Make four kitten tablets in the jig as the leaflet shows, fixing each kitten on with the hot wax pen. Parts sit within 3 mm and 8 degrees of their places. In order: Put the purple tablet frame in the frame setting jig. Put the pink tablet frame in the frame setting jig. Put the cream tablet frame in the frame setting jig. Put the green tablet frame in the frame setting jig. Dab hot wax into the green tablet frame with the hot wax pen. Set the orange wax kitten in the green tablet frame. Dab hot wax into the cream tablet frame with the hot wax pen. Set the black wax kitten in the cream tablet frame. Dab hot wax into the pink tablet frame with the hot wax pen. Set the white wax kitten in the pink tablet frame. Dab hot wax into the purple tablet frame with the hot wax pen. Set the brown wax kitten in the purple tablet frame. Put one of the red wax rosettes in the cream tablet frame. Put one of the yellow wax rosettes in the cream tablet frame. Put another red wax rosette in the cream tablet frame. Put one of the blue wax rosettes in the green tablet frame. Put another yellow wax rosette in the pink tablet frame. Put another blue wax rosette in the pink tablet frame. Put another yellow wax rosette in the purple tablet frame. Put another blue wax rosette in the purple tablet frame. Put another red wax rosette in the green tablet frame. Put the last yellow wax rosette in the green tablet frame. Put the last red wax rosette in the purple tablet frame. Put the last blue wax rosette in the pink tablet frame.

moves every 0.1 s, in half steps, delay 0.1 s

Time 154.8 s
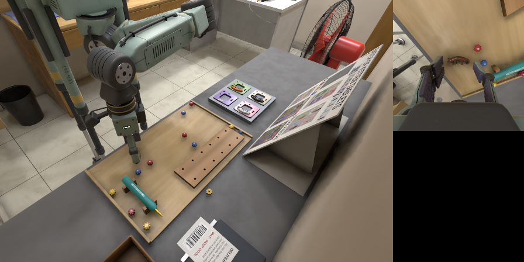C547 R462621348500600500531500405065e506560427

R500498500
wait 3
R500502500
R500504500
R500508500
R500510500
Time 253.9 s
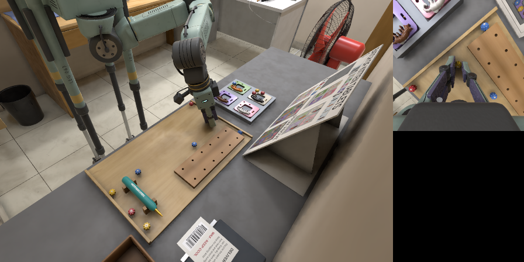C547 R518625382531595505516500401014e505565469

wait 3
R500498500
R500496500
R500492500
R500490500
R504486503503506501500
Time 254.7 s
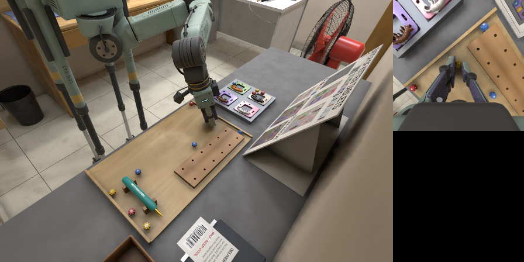C547 R518624382531595505516500401013e505565469

R508484507506514504500
R516484515514526507500e495490504
R526484521520540510500e495490504
R533486527524552513500e496496506
R536488529525558515500e498502505
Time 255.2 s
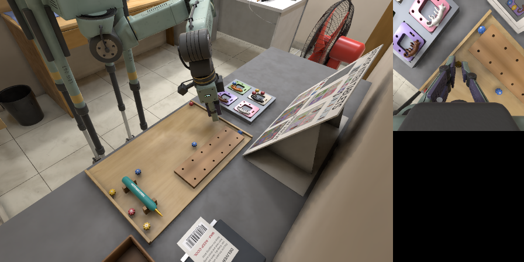C547 R521620384527596508496509401013e504563470

R536490529526558517500e501504502
R536492529526558517500e502502499
R534494530524558517500e502502499
R535494532523560520500e502504499
R537494531521560521500e503506496
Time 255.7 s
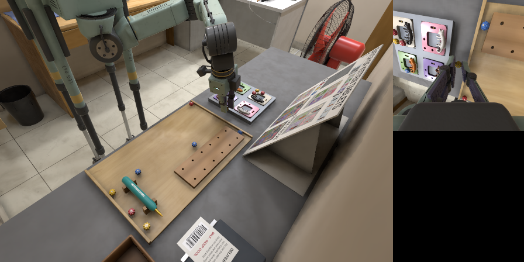C547 R531617392519597518444525421013e504564471

R539494530521562521500e504506494
R536496529520560524500e498486492
R536498529518560525500e495474489
R534500530516558524500e498484490
R530504526513552523500e503504492
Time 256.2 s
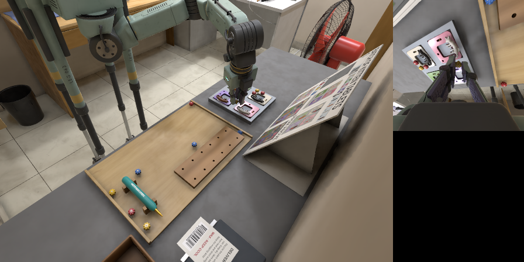C547 R541616401510596527407519468013e504562469

R525506519511540519500
R517506512508526512500
R507504506
R502502504501504502500
hold
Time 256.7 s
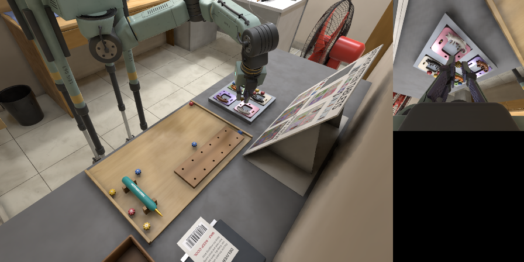C547 R547617405506594533400506499013e505564467

hold
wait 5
R499502498
R499506498503498501500
R501510497508498503500e504494480
R501514497509498505500e503488474
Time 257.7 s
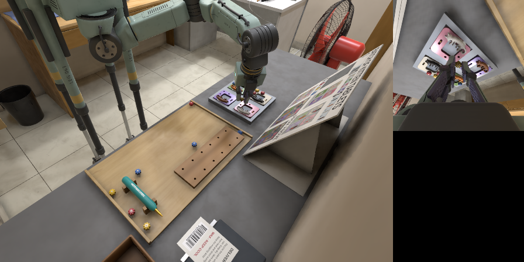C547 R546618405505594533400506499013e505564467

R500514496508498503500e500486478
R501512497505498502500e500490482
R501508497503498501500e501494488
R500508500
R500506500
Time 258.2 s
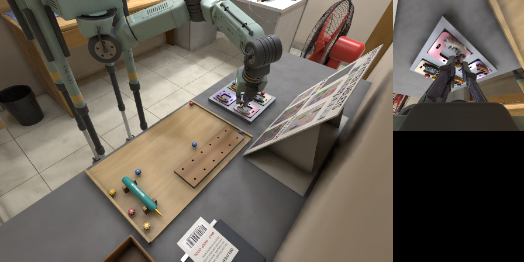C547 R547621404502592539400503498013e506561462

R500506500
R500508500
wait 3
R500506500
R501502502
R501500502
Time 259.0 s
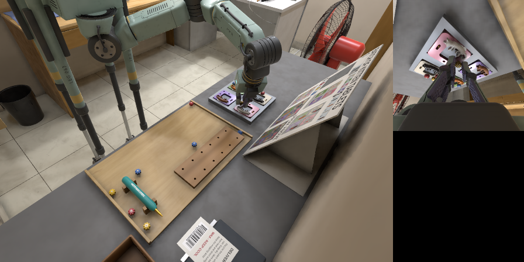C547 R547622404502592539400503497013e506562461

R501498502
R500496500
R501496502
hold
hold
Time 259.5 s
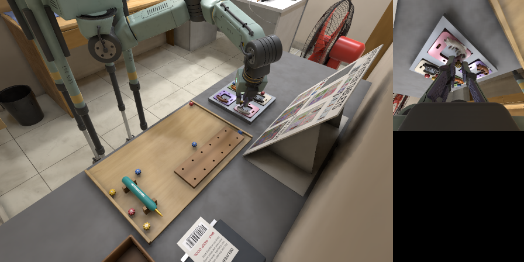C547 R547621404502592539400503497013e506562462

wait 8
R500502500
R500504500
R500506500
hold
R500504500
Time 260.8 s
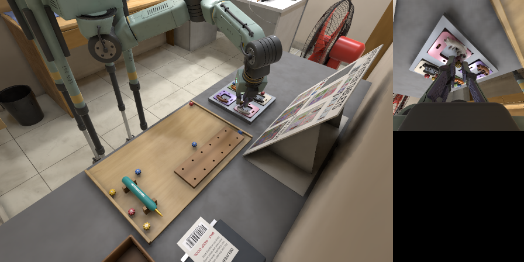C547 R547622405502592539400503497013e506562462

R500504500
R500504500
hold
hold
hold
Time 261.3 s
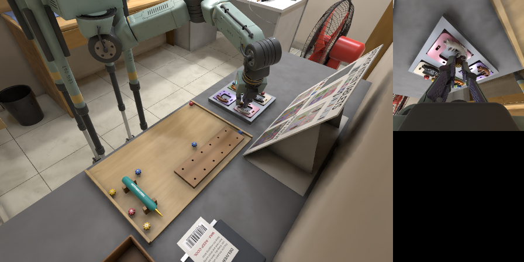C547 R547623405502592539400503497013e506562462

hold
R500500500501502502500
R500500500503504501500
R499500498505508502500
R499500498507512501500
R499500498508512503500
R499500498506512504500
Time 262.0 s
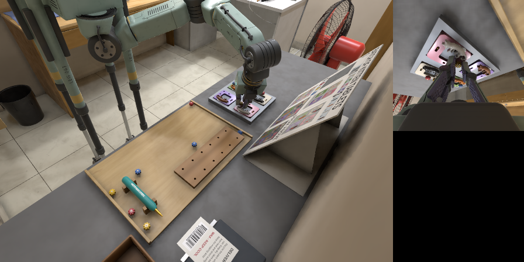C547 R547623404503591542400502503013e506562461

R502502499505510502500
R500502500503506501500
hold
R500500500500502500500
R500500500
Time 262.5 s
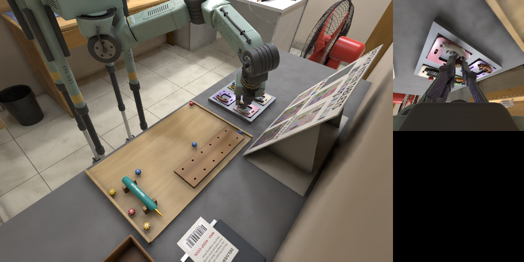C547 R547623404504589545401500510013e507562459

hold
hold
hold
R500500500500500500510
R500500500500500500507
hold
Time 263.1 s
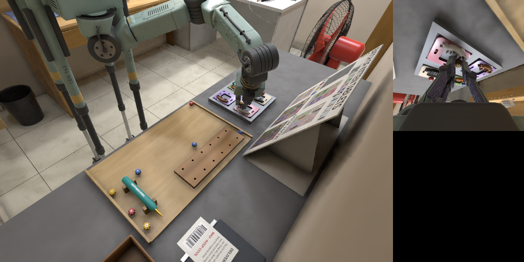C547 R547623404505589545401500511015e507562459

hold
R500498500
R500494500
R500488500e496488497
R500480500
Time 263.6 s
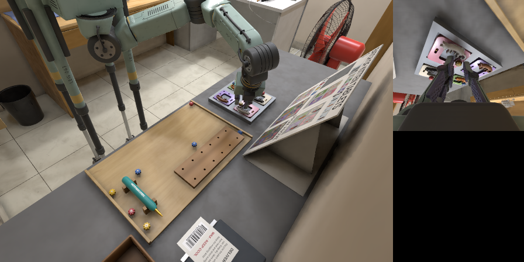C547 R547622404505589545401500511020e507562459

R496476497500498500500
R495476494499494498500
R484478481495486494504
R467480463488474488500
R449484444482462486500e495486494
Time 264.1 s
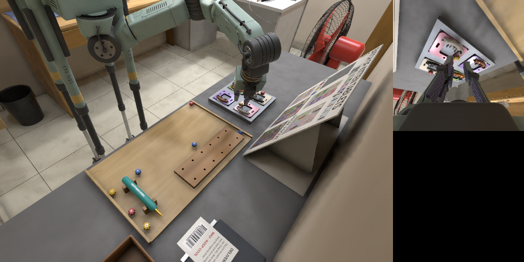C547 R544616401504590543400503503024e506559458

R440488435479454483500e496484491
R435490429477450484500e496486491
R434494427476448487500e497488488
R433500425477446489500e498492486
R432504426477444489500e499492485
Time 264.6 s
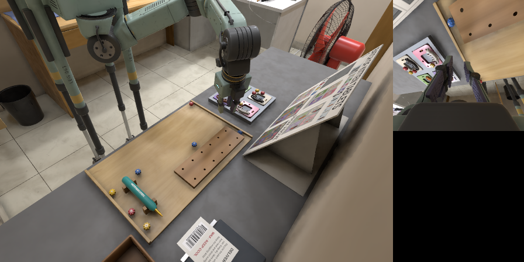C547 R528613383503597526410514459024e505555456

R433510428476444491500e507512488
R435514429478444495500e515528484
R437518428477446498500
R441518433479450499500e513530481
R451516448484460499500e514536482
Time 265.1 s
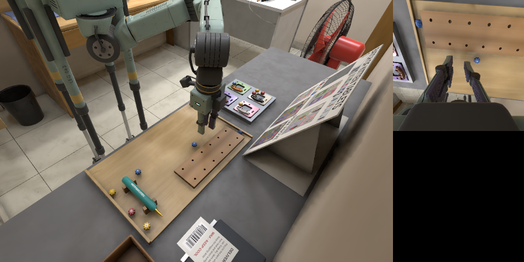C547 R510617364501600507442506419024e506558451

R468512464489472501500
R485506483494484501500
R493504494496494502500
hold
hold
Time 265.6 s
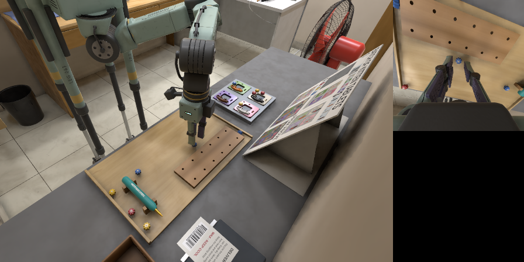C547 R504619358500600500458500409024e508563448

hold
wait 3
R502500499500500500497
R502502499
R500508500
R500510500
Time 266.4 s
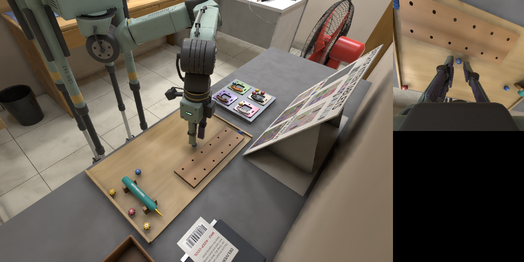C547 R504619358500600500458500409021e508563448

R502514499
R502516499
R500516500
R499514498
R500510500
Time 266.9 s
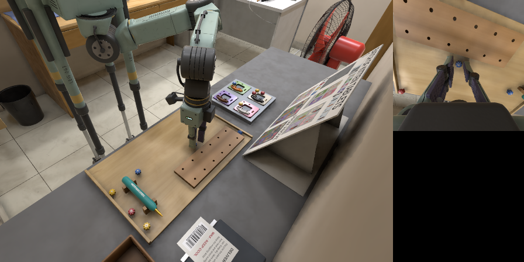C547 R505623358500600500458500409021e509565448

R500506500
hold
hold
R500500500500500500490
hold
hold
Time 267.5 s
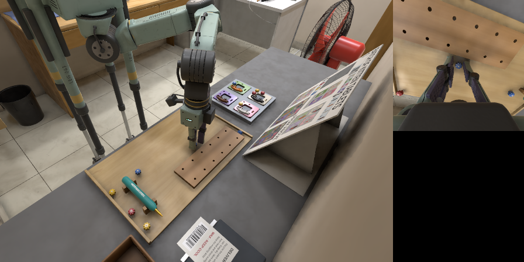C547 R505624358500600500458500409020e509566448

hold
R500500500500500500495
hold
R500500500500500500495
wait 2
R500498500
R500496500
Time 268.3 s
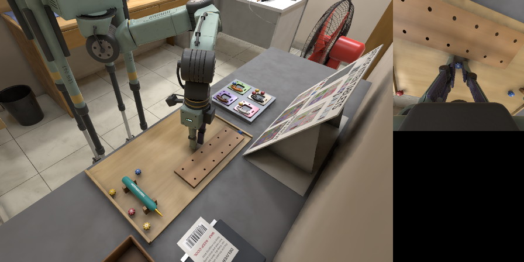C547 R505624358500600500458500409014e509566448

R500492500
R500488500
R505486506500496500500
R515484517500490500500
R533480537500478500500e492484535
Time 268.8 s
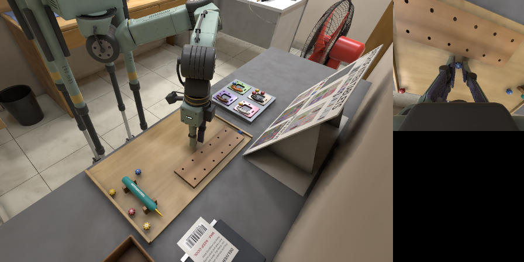C547 R505622358500600500459500409014e509565449

R548478555501468502500e488480550
R562478570503460501500e485484562
R570480577503454501500e484488563
R571482579503452501500e482488560
R572486581503452501500e480488556
